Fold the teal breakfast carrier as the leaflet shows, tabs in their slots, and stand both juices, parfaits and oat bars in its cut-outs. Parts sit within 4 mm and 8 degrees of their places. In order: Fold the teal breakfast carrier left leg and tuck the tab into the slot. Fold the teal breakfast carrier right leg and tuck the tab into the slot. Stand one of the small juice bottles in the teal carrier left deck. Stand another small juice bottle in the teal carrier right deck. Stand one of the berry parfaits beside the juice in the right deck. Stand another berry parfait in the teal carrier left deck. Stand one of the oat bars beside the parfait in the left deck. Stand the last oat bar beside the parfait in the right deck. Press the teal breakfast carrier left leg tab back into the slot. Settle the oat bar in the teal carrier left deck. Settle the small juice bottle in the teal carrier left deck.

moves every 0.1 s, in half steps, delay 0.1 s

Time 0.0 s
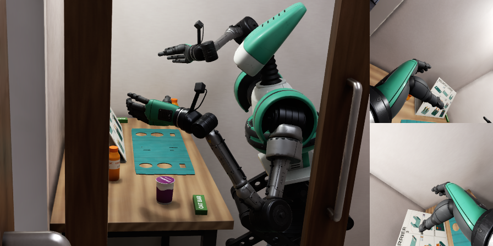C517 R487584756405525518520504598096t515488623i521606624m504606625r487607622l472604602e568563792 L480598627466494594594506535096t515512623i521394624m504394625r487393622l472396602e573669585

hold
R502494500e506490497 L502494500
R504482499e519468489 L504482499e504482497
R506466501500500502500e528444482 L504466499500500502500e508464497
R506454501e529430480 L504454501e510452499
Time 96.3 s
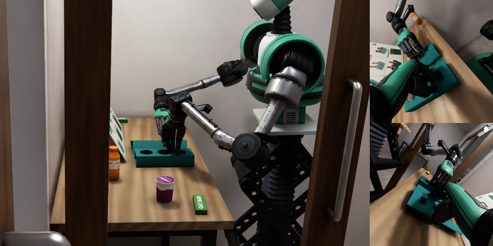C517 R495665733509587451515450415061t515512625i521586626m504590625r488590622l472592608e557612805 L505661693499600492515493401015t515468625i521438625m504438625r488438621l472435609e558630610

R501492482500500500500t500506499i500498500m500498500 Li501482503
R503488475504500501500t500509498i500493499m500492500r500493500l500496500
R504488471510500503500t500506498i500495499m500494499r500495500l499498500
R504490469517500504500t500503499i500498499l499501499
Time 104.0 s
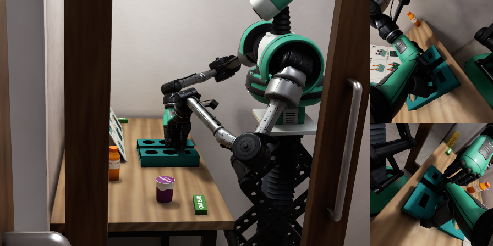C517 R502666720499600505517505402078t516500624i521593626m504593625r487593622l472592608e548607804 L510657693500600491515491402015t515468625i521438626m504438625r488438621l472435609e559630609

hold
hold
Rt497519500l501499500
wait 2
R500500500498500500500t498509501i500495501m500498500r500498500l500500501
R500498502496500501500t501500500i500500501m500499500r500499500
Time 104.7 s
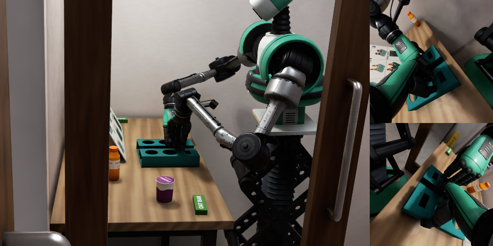C517 R502666720499600505517505402078t516500624i521593626m504593625r487593622l473592608e548607804 L510657693500600491515491402015t515468625i521438626m504438625r488438621l472435609e559630609

R501498504496500499500t501499500i500501500m500501500r500501500l500501500
R501498504496500499500t501499500i500502500m500502500r500502500
R498498502494500499500t500499500i500502499m500503500r500503500l500503499
Rt500498500i500503500m500504500r500503500l500503499
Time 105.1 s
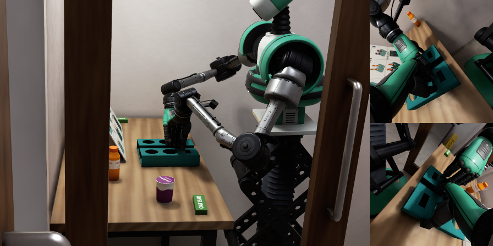C517 R502666721500600502517502402082t516498624i521595626m504595626r487595622l473593608e549606805 L510657693500600491515491402015t515468625i521438626m504438625r488438621l472435609e559630609

Rt499496500i500504500m500504500r500505500l500506497
Rl500506497
hold
hold
R502476502l499502499 L505486479t500503500i500498500m500498500r500498500l500498500
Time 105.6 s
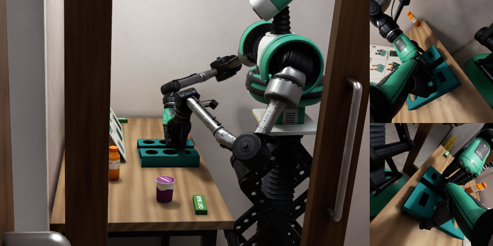C517 R502665721500600500517500401090t516493624i521599626m504599626r487600622l473598606e550606805 L510657693500600491515491402015t515468625i521438626m504438625r488438621l472435609e559630609

R500450502t499505501i500499500m500498500r500497500l499497502 L504468459500500502500
R499432504498500500500t499507501i500493500m500492500r500492500l499495502 L489444451501504508500t500508500i500493500m500493500r500492500l500493500
R500428514498502500500i500490500m500490500r500490500 L467426450500508514500t500512500i500488500m500488500r500488500l500489500
R501432546499512506500t500504500m500496500r500495500l500498501 L441432442499510522500t500516500i500484500m500487500r500488500l500487500
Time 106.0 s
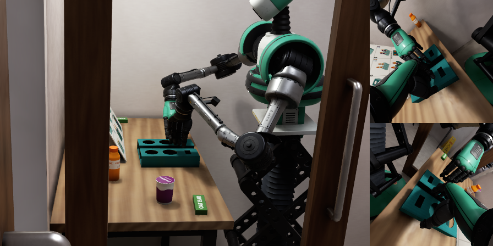C517 R502656721500600500517500402084t515497625i521596626m504596626r487596622l472595607e550603807 L509651686497600491514492401022t515472625i521435626m504435625r488434621l472432609e559627604

R502440583500524512500t500503500i500498500m500497500r500497500l500497501 L422450434500512528500t500517500i500483500m500486500r500485500l500483500
R505452606498530516500i500499500 L413468428502514530500t500514500i500486500m500485500r500487500l501488500
R506466614499530518500t500503500l500498501 L410478424502514530500r500489500
R505476617501530518500 L408486424504512530500l500497499
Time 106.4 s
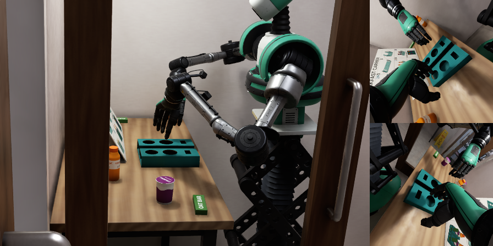C517 R503643737491600500502500400073t515502625i521589626m504590626r487590622l472591608e562586819 L492640673477597493506495400060t515491625i521415626m504417626r488416622l472412610e557620597

R503482619502530516500t500500499i500502500e584358510 L406494424504512528500
R501488621502530516500t500503500i500499500m500498500e578384493 L405502427504512528500
R501490621502528516500t500501500i500500499m500499500 L408508432504510528500
R501494621504528516500t500504501m500499500 L424512450503508522500
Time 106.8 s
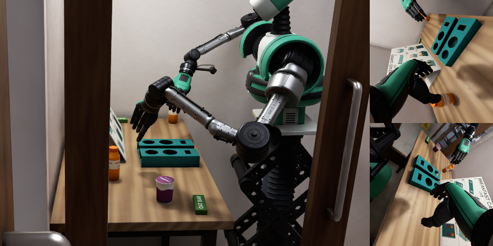C517 R503639762478597504480499402070t515504624i521590626m504589626r487590622l472591609e581557822 L471638657457591500498498400069t515495625i521411626m504411625r488411622l473410609e556617593

R503498621506528515500t500500499m500501500 L445514469502506516500
R503500621508530515500t500499500 L470510486
R503502617508530517500
R502504615508530517500t500499500
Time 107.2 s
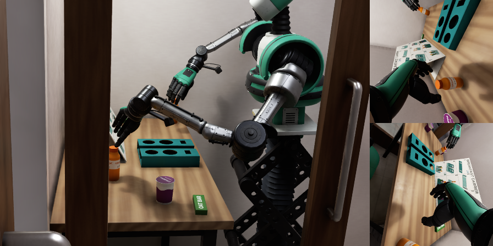C517 R503638789468594514459499409068t515506624i521589625m504589626r487590622l472591609e596548819 L458641649448585504493500400069t515495625i521411626m504411625r488411622l473410609e554617595

R503508609510528515500
R502512587510526511500
R501514561509522509500
R500510530507512505500 L500500500
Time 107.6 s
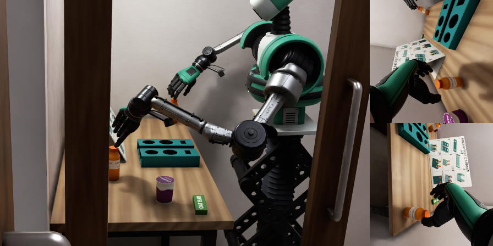C517 R504639813463589527440499420069t515505624i521589625m504589626r487590622l472591609e604550818 L458641650447585504493500400069t515495625i521411626m504411625r488411622l473410609e554617595

R501504508503504504500
R500500500
hold
hold
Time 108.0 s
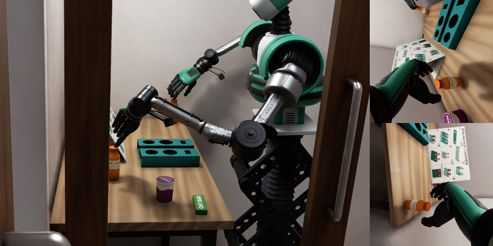C517 R504640817461587531436499423069t515505624i521589625m504589626r487590622l472591609e605551817 L458641650447585504493500400069t515495625i521411626m504411625r488411622l473410609e554617595

hold
L496518501t500496500i500504500m500504500r500504500l500503500
L494538501500502502500m500505500r500505500l500503500
L492548501t500496500l500502500
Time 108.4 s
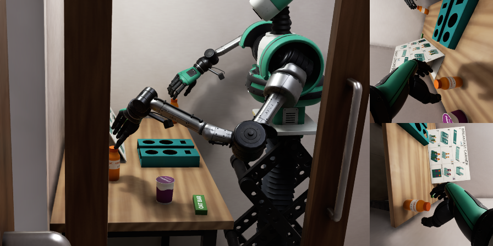C517 R504640817462587531436499423069t515505624i521589625m504589626r487590622l472591609e605551817 L457643650447585504493500400065t515493625i521414626m504413625r488413622l473414610e554617595

L490548501t500497500i500501500m500501500r500503500l499500499
L490544499t501490500i500504500m500502500l499499498
L490538499t500498500i500503500l499497498
L490532501t500494499i500504499m500504499l499498498
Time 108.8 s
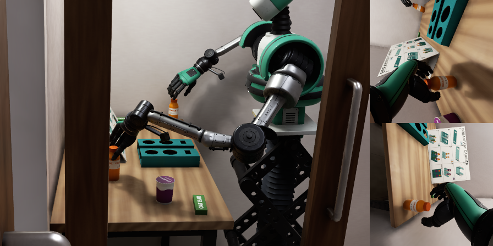C517 R504640817462587531436499423069t515505624i521589625m504589626r487590622l472591609e605551817 L455653650447585504492500400054t515486625i521417626m504416625r488417622l473417610e554620598

L492528501t500503500i500500499m500501500
L496516499t500503500i500499500
hold
hold
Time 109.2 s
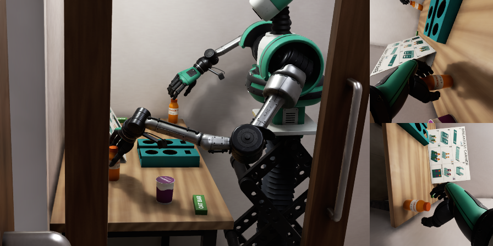C517 R504641817462587531436499423069t515505624i521589625m504589626r487590622l472591609e605551817 L454658650447584504492500400055t515488625i521418625m504418625r488417622l472415609e554621600

Lt500497500i500503500m500503500r500503500l500504500
Lt500495500i500505500m500505500r500505500l500506500
Li500505500m500505500r500505500l500506500
Lt500496500i500505500m500505500r500505500l500506500
Lt500496500i500505500m500505500r500505500l500506500
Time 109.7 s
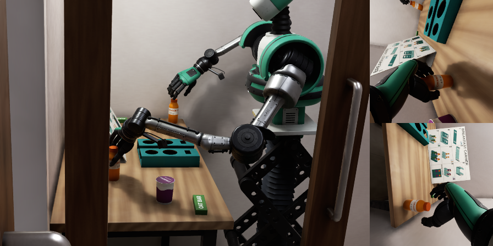C517 R504640817462587531436499423069t515505624i521589625m504589626r487590622l472591609e605551817 L454658650447584504492500400046t515484625i521423625m504423625r488422622l472421609e554621600

Lt500496500i500505500m500505500r500505500l500506500
Lt500496500i500505500m500505500r500505500l500506500
Li500502500m500501500r500506500l500503500
L500500500t501487498i500505499m500503499
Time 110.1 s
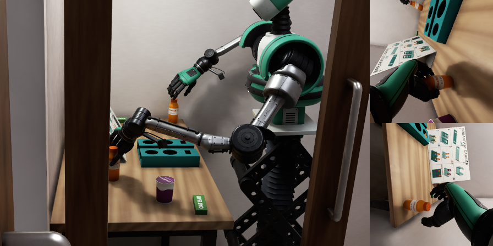C517 R504640817462587531436499423069t515505624i521589625m504589626r487590622l472591609e605551817 L454658650447584504492500400040t515482625i521427626m504427626r488428622l472429609e554621600

Lt501479495i500509498m500505498
Lt502477494i499511497m500506498
Lt502477494i499514497m500509498r500501500l500501500
Lr500502500l500503500
